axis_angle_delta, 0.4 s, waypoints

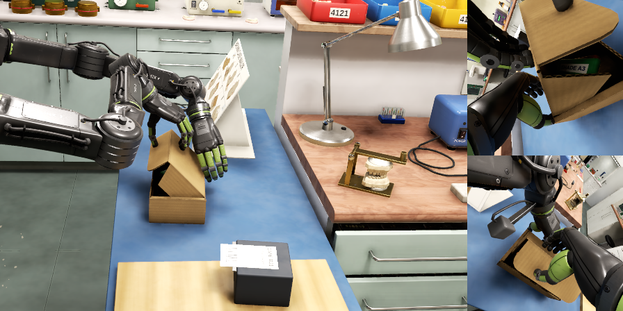R 513 56 151, 1 0 -100, 99 -12 1, 52, tips 15 13 124, 21 80 125, 4 80 125, -13 80 122, -28 83 110. L 625 54 62, 31 -4 -95, 15 99 0, 52, tips 15 -13 124, 21 -80 125, 4 -80 125, -12 -81 122, -27 -83 109. Base. Camera 240 -1293 778, 29 86 -43, 96 -28 8

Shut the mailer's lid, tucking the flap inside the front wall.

right position: -0.3 0.0 -1.8; rotation: -0.12 -0.99 0.00 10.7; gripper: 5.0; thumb: -0.1 0.1 0.0; index: 0.0 0.0 0.1; ring: 0.0 0.0 0.0; little: 0.0 0.0 0.0
left position: -0.1 0.0 -0.1; rotation: 0.10 0.64 -0.76 0.1; gripper: 5.2; thumb: 0.0 0.0 0.0; index: 0.0 0.0 -0.1; ring: 0.0 0.0 0.0; little: 0.0 0.0 0.0
base: 0.0 0.0 0.0
